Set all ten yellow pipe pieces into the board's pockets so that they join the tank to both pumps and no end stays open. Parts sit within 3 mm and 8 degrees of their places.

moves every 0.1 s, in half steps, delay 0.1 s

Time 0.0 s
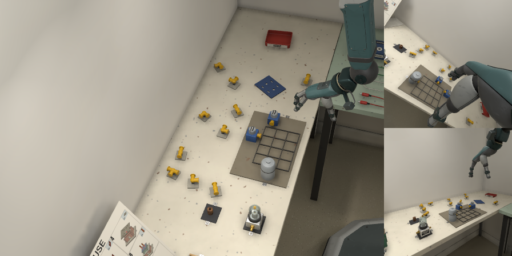C551 R567813508500600499411500545096t515488623i521606624m504606625e584673504

hold
B504500497
B514500489
B527499479
B540499469
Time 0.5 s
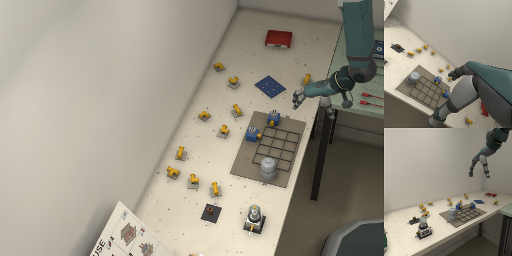C551 R565812513499600500412499548096t515488623i521606624m504606625e581673509

B551498462
R497502505 B558498456
B562497453
B562497453
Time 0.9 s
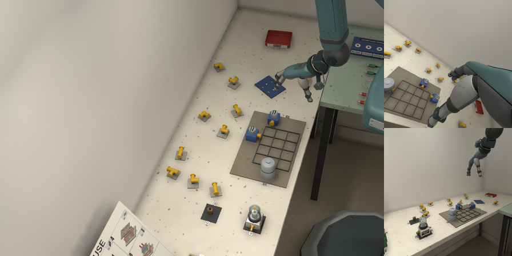C551 R550813538500600500419500559096t515488623i521606624m504606625e566673531

B560498456
B553498461
B544498466
B532499475
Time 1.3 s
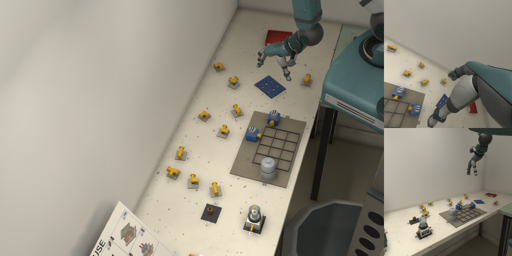C551 R539813565500600499428500569096t515488623i521606624m504606625e555673554

B519500487
R503498495
hold
hold
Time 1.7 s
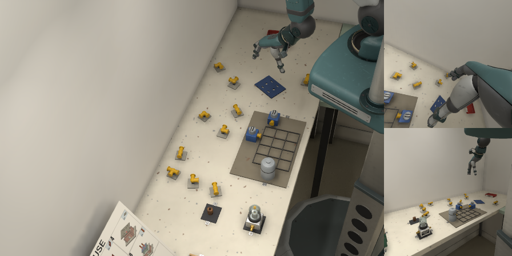C551 R538813568500600500428500570096t515488623i521606624m504606625e552673559

hold
hold
hold
hold
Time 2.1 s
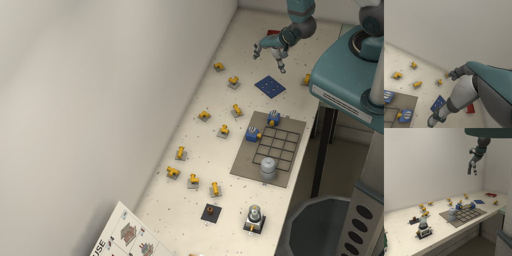C551 R538813568500600499428500570096t515488623i521606624m504606625e553673559

hold
Ri499500500m500496500
Ri497500500m500476497
Ri496500500m501450480
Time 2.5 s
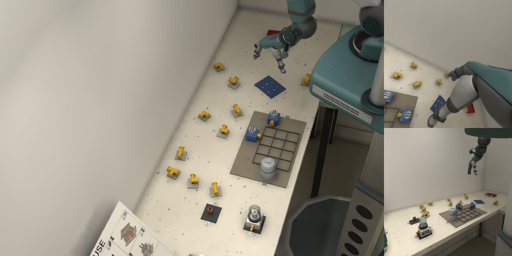C551 R538813568500600500428500570096t515488623i520606624m504598625e553673559

Ri495500500m502446456
Rm502467457
Rm501488474
hold
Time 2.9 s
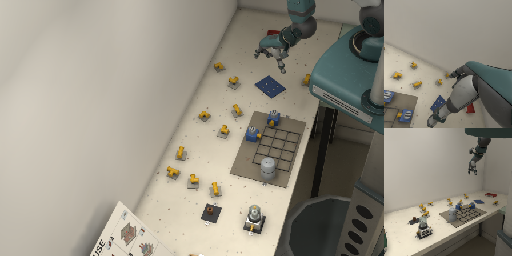C551 R538813568499600500428500570072t515488623i515605624m506545579e553673559

Rm500499495
hold
hold
hold
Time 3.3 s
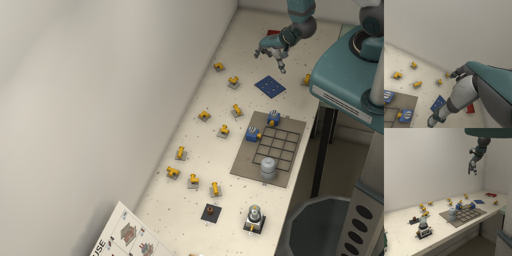C551 R538813568499600500428500570072t515488623i515605624m506544575e553673559

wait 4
R512502513498502494500t500508502i500486502
R527506530495506489500t500512502i500483502
R543512552491510482500t500512501i500485501
R559518571487510475500t500511500i500489500
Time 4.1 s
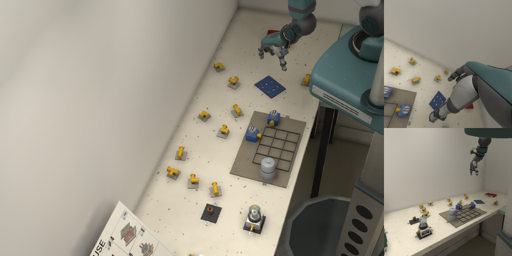C551 R543814573507600496432508573052t515499625i515589626m506544574e557672562

R568522581482510474500t500509500i500490500
R571524584481512474500t500510500i500489500
R573526584479512477500t500510500i500489500
R574530583476510480500t500509500i500488500
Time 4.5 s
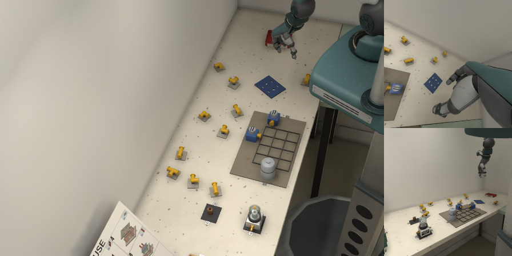C551 R558819590524595480441531575034t515511625i515576626m506544574e570673572

R574532583474510482500t500509500i500494500
R574532583475510486500t500509500i500493500
R569534577476508488500t500510500
R562534568477506492500t500502499i500495499
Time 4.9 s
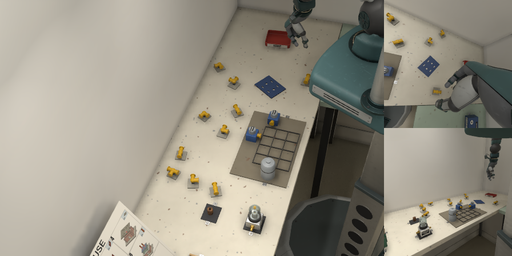C551 R573826606533586461451551571018t515522625i515567626m506544574e581682583

R547526551482506495500t501512497i502486496m500500498
R532518535489504497500t500504499i500496499m500499500
R520510519493502498500t500513497i501490497m500500498
R511506511t499500501i498507502m500500501
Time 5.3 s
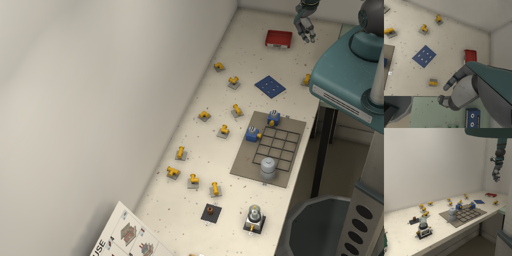C551 R581830614534580451455560566005t516530623i516558624m506543573e587690588

R504504507498500501500t500502500i500501500m500501500
R501502502t500496502i499508502m500500501
R500500500500500500500t500497501
hold
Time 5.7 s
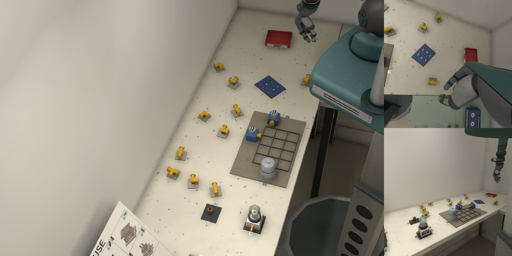C551 R582831615534580450455560566009t515529624i516563625m506544574e587691589

R499500498
R499506498e500506500
R500518500e500518500
R500532500e500532500
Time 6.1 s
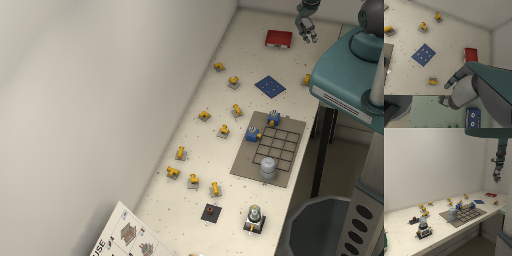C551 R582833615534580450455560566010t515529624i515564625m506544574e587693589

R500542500e500542500
R500552500e499550502
R500552500e499550502
R498544501e500544500
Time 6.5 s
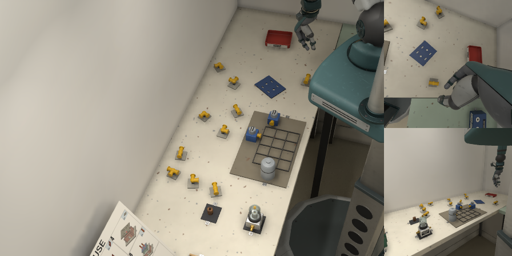C551 R582843615534580450455560566010t515528624i515565625m506544574e587703589

R500542500e500542500
R500540500e500540500
R500540500e500540500
R500540500e500540500
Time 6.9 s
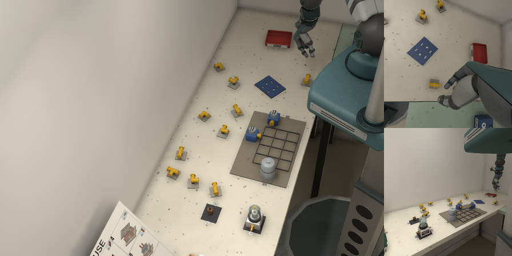C551 R582852615534580450455560566010t515528624i515565625m506544574e587712589

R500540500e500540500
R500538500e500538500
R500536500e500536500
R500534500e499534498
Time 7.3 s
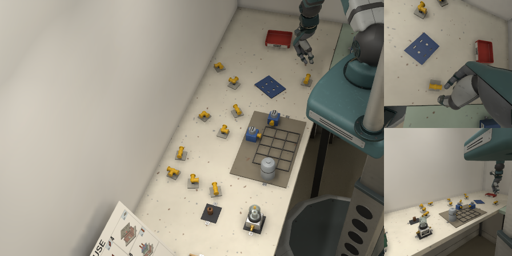C551 R582861615534580450455560566010t515528624i515565625m506544574e587721589

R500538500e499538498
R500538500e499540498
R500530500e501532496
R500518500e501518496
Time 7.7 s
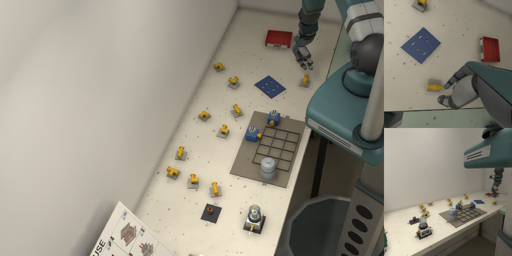C551 R582868615534580450455560566010t515528624i515565625m506544574e587728589

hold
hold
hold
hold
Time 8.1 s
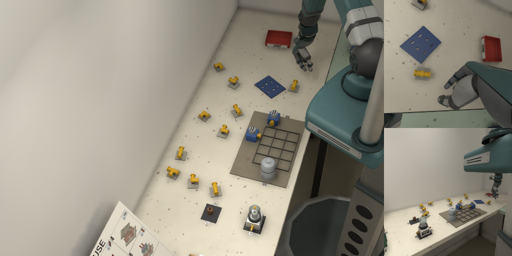C551 R582869615534580450455560566010t515528624i515565625m506544574e587729589

hold
R499480498
R497458497
R488456493
R474470488500498500500
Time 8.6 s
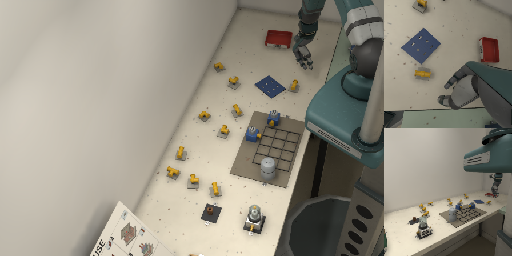C551 R581863615534580450455560566010t515528624i515565625m506544574e587724586

R455498479
R440522471500496500500
R447532473
R464532483500498500500
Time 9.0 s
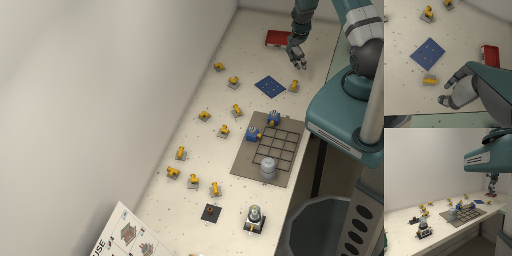C551 R570865609535580451453560565010t515528624i515565625m506544574e579725585

R483526490
R493518496
R498510499
hold
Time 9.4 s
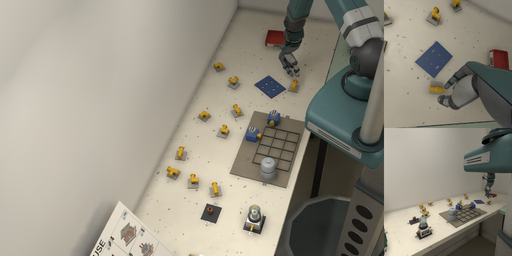C551 R567869608535580451453560565010t515528624i515565625m506544574e577728585

hold
hold
R496518495
R493536489
R495540489
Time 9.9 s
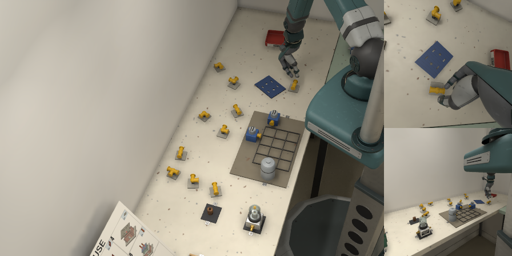C551 R567872607535580451453560565010t515528624i515565625m506544574e575731586

R502534491
R506524492
R507516494
hold
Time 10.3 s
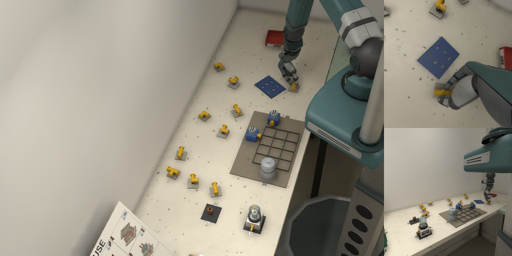C551 R567878606535580451453560565010t515528624i515565625m506544574e575736588

hold
hold
Rt500505500i500495500
hold
Rt500505500i500495500
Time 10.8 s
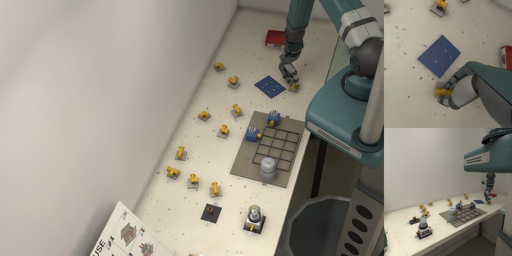C551 R568879605535580451453560565007t515531624i515562626m506544574e575736588

Rt500501499i500498499
Rt500505498i501494498m500500499
Rt500506498i501493498m500500497
R495490495i501494498
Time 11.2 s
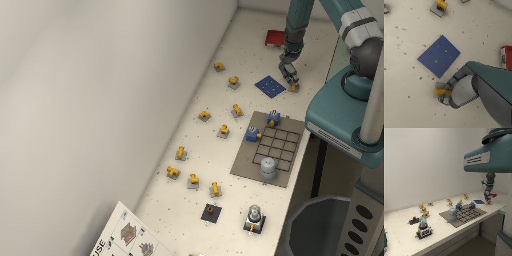C551 R567879605535580451453560565005t515532624i516560625m506544573e575736588

R486472485500504500500m500500497
R471454471500514500500t501506499m500500497
R459442455500530500500m500500497
R456446446500542500500
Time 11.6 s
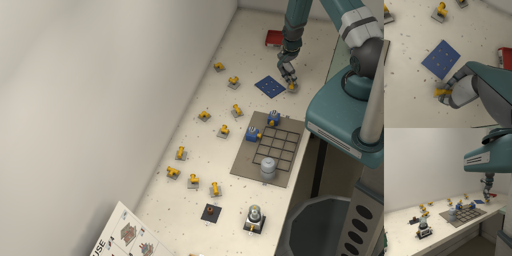C551 R563872601531580449458560568005t515532624i516560625m506544570e572727583

R458458443498552501500m500500497
R463470442498558501500
R471476438498560501500
R477482430500558500500m500501498
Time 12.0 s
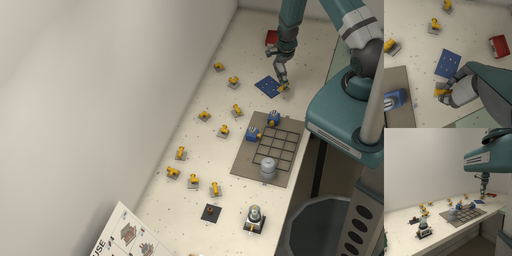C551 R553863588509580441487560579005t515532624i516560625m506544566e567718575

R485484421500556500500
R493488413498554501500
R499492405498552499500
R505498403500550500500
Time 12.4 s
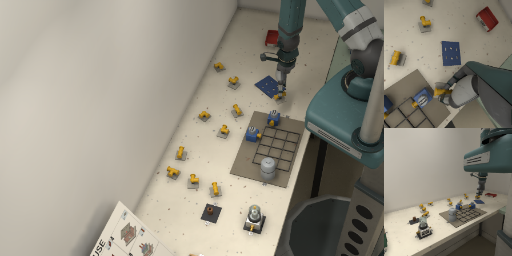C551 R550860570485580442520560578006t515532624i516560625m506545565e561713568

R507504405500552500500
R508510415500556500500
R506520430500556500500
R504524447500550500500
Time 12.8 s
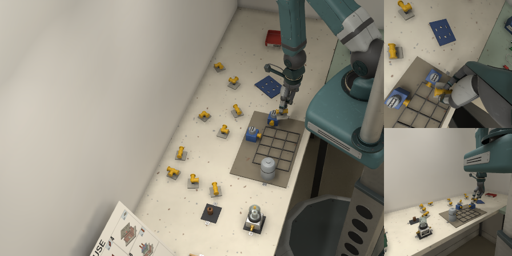C551 R550861551463580453548560564006t515532624i516560625m507545565e551715561

R501524465498538499500
R501518479498526499500
R499514490500514500500
R501510496500506500500
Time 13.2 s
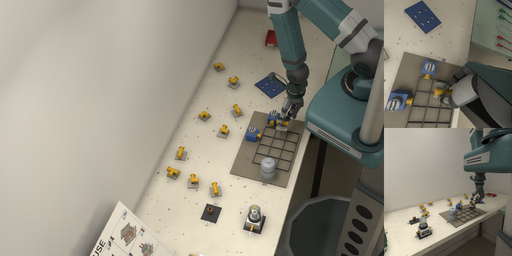C551 R550866545453580463563560549006t515532624i516560625m507545565e544721559

R501504498500502500500
R500500500
R500500500
hold
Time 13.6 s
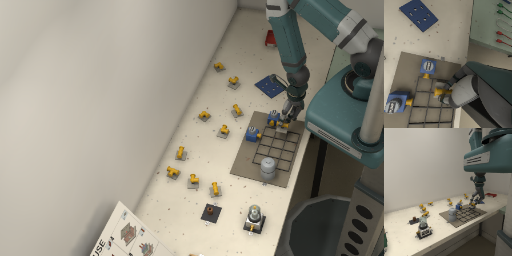C551 R550867544452580464564560548006t515532624i516560625m506545565e544722559

R501506502
R499514502500502500500
R497522503
R497528503
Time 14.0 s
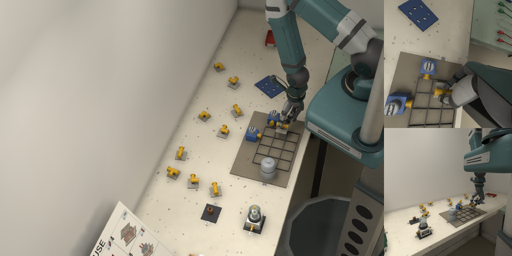C551 R550870545452580464564560548006t515532624i516560625m507545565e543725560

R499528502
R501522502
R500516500
R500512500
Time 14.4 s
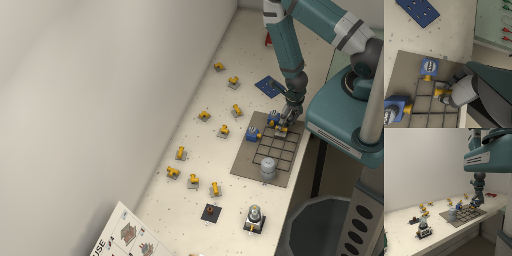C551 R550875545452580464564560548006t515532624i516560625m507545565e541730562

R500510500
R500508500
R500508500
R501508502
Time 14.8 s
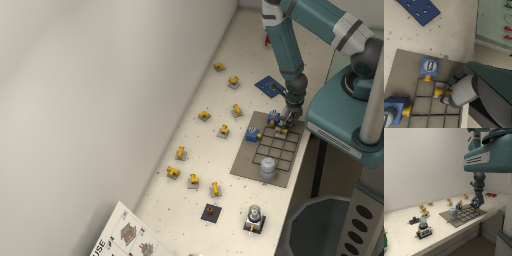C551 R550877545452580464564560548006t515532624i516560625m507545565e540732562

hold
hold
hold
R500500500t500503499i500498499
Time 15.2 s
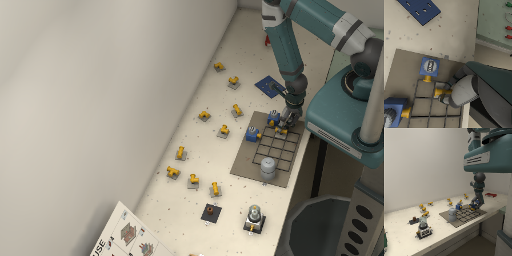C551 R550877545452580464564560548006t515532624i516560625m507545565e540733562

Rt499500500i500499500
Rt500498500i500502500
Rt500497500i500503500
hold
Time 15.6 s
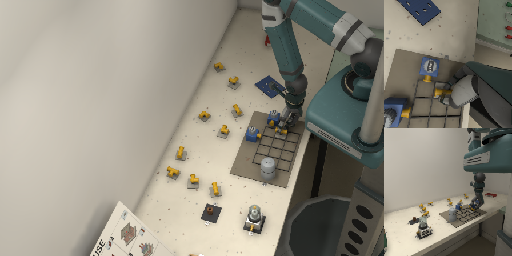C551 R550877545452580464564560548009t515530624i516562625m507545565e540733562

Rm500500501
R503496503m500498504
R508488506i499501500m500499504
R504474505500502500500m500500502
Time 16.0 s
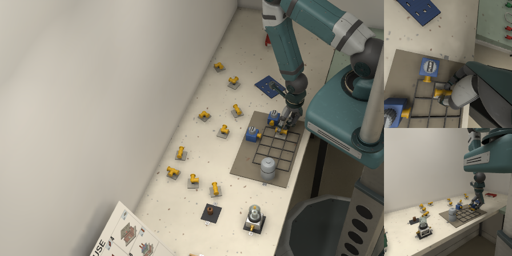C551 R550876546452580464564560548010t515529624i515564625m507544568e542732563

R489454497i500501500m500499504
R458448482500504500500
R420458464500508500500m500499504
R394472452500512500500
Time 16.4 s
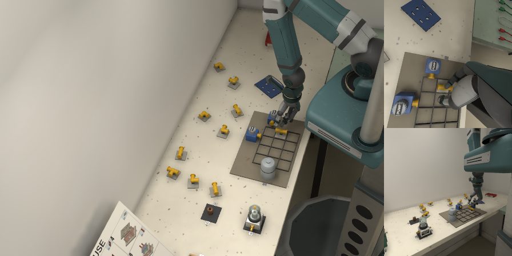C551 R542867542450580466566560545010t515529624i515565625m507542572e539721551

R381482450500512500500m500501502
R379488450500512500500
R379492450500514500500
R379492450500514500500
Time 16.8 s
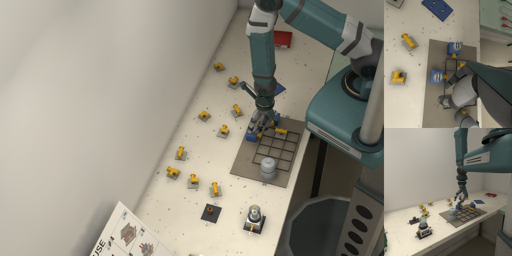C551 R515864532447580471570560538010t515529624i515565625m507543574e532717530

R379492450500512500500
R377492453501512502500
R379494452501512502500
R379498452500514500500
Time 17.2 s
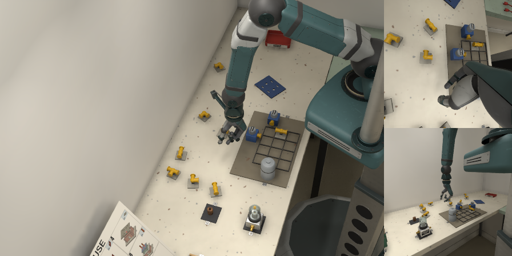C551 R489862521445580476573560532010t515529624i515565625m507543574e528720518

R377504453500514500500
R379510452501512502500
R386518454501512502500
R402522460501510502500
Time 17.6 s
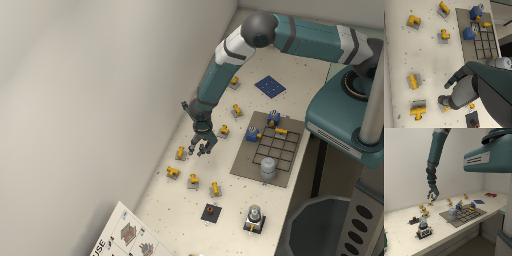C551 R463865511443580482577560524010t515529624i515565625m507543574e522732510

R428520470501508502500
R454516483
R475514492501502502500
R489510497
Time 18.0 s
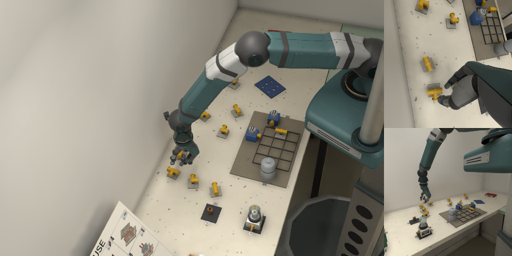C551 R452868506442580484577560521010t515529624i515565625m507543574e519743507

hold
hold
hold
hold
R498518509
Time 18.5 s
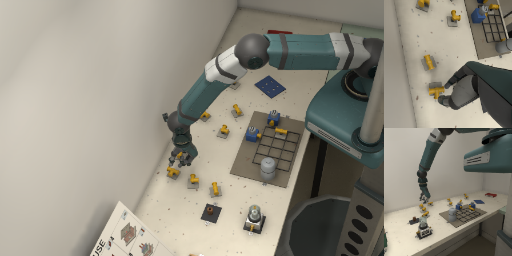C551 R451869506442580484577560521010t515529624i515565625m507543574e519744507

R496536516500498500500
R492542510
R488534501
R490524494
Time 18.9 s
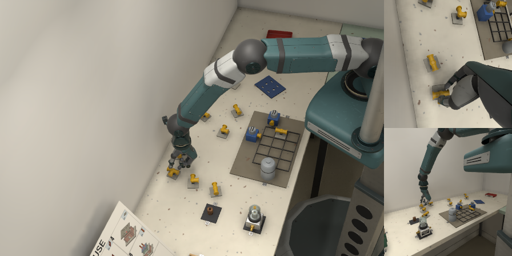C551 R449877508442580484577560522010t515529624i515565625m507543574e518752508

R492514494
R495506497
hold
hold
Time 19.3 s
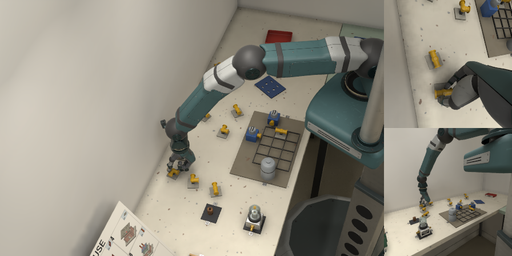C551 R449879507442580484577560522010t515529624i515565625m507543574e517754508

Rt500505500i500496500
hold
Rt500505500i500496500
Rt500501500i500499500
Rt501505499i501496499m500500499
Rt501507498i501494498m500500497
R502498501t501508498i501493498
R514484507m500500497
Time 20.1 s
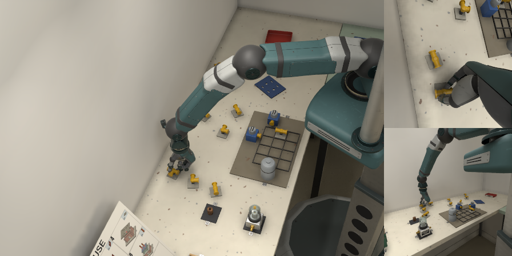C551 R449879507442580484577560522005t515532625i516562625m507543572e518754508

R535470515m500500497
R571466518500496500500m500500497
R603470520500494500500m500500497
R620476521500494500500
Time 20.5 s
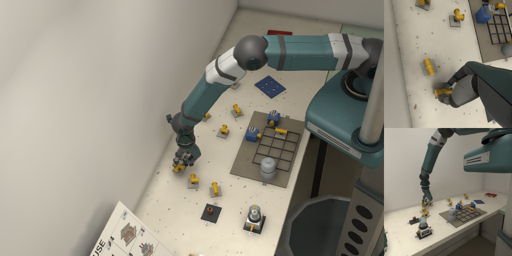C551 R459873510442580483576560523005t515532625i516562625m507544568e520739510

R625484524500494500500m500500497
R626492528499492498500
R625494532499492498500
R626494528499494498500
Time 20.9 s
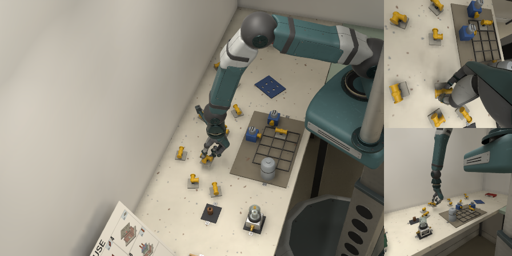C551 R486870516443579480575561527005t515532625i516562625m507544565e525726515

R628492521499494498500
R626490507499494498500
R626488497499494498500
R621490486499494498500
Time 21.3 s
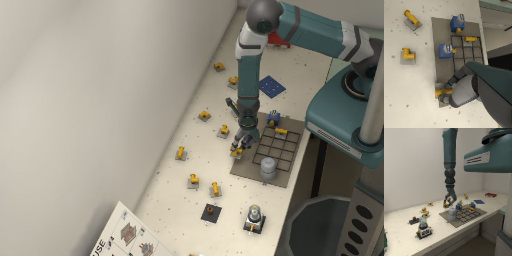C551 R513868519444580477574561531005t515532625i516562625m507544565e528720518

R612492478
R585496479500498500500
R560500484500498500500
R536502488
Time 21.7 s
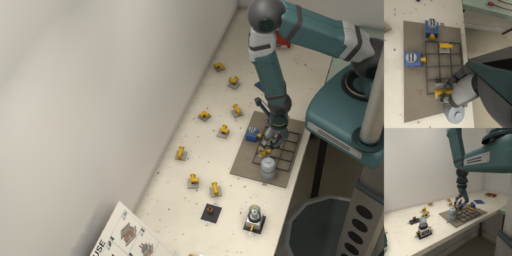C551 R534866515444580476573561532005t515532625i516562625m507544565e527721516

R519502493
R509502495
hold
hold
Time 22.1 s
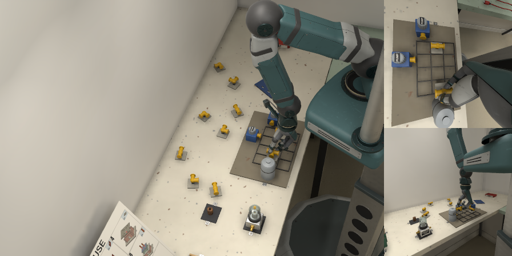C551 R538867513445580475573560533005t515532625i516562625m507544565e527722514

hold
R499510504
R498520509500498500500
R498526509
